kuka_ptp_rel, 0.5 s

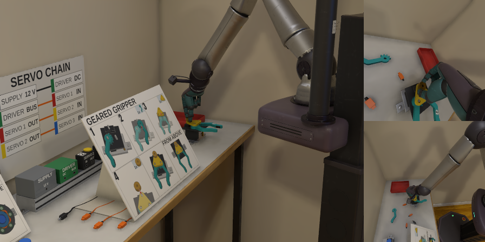R joints 7 47 20 105 77 -31 -59, 588 33 85, 0 -1 -100, 91 -41 0, 9, tips 15 29 124, 16 62 125, 7 45 63, -10 42 56, -22 42 51. Torso joints 736. Base. Camera -795 1274 650, 72 -63 -30, -66 -75 -1

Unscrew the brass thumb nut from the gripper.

PTP_REL {A1 20.85, A2 7.06, A3 12.87, A4 -8.54, A5 -43.05, A6 35.32, A7 -18.07}
GRIP(0.0)
SET_ring({ring_x -0.9, ring_y 0.7, ring_z -0.7})
